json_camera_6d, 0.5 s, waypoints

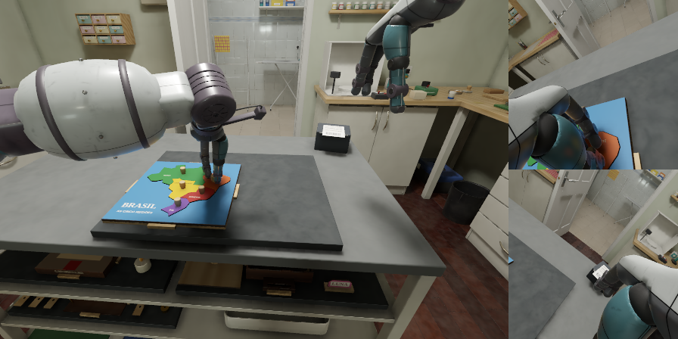R 237 -146 453, 0 87 49, -4 -49 87, 119, tips 21 -14 152, 30 130 154, 6 130 155. L -103 12 619, -1 89 46, 34 44 -83, 7, tips 23 -45 153, 31 -71 151, 5 -74 151. Camera 374, 0 -87 -49
{"right": {"position": [0.237, -0.146, 0.453], "rotation": [-0.999, 0.021, -0.038, -0.044, -0.491, 0.870], "gripper": 0.119, "thumb": [0.021, -0.014, 0.152], "index": [0.030, 0.130, 0.154], "middle": [0.006, 0.130, 0.155]}, "left": {"position": [-0.103, 0.012, 0.619], "rotation": [0.940, -0.146, 0.308, 0.341, 0.438, -0.832], "gripper": 0.007, "thumb": [0.023, -0.045, 0.153], "index": [0.031, -0.071, 0.151], "middle": [0.005, -0.074, 0.151]}}

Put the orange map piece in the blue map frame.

{"right": {"position": [0.237, -0.146, 0.453], "rotation": [-0.999, 0.021, -0.038, -0.044, -0.491, 0.870], "gripper": 0.119, "thumb": [0.021, -0.014, 0.152], "index": [0.030, 0.130, 0.154], "middle": [0.006, 0.130, 0.155]}, "left": {"position": [-0.117, -0.026, 0.600], "rotation": [0.956, -0.129, 0.263, 0.293, 0.443, -0.847], "gripper": 0.034, "thumb": [0.022, -0.032, 0.152], "index": [0.030, -0.086, 0.155], "middle": [0.006, -0.085, 0.154]}}
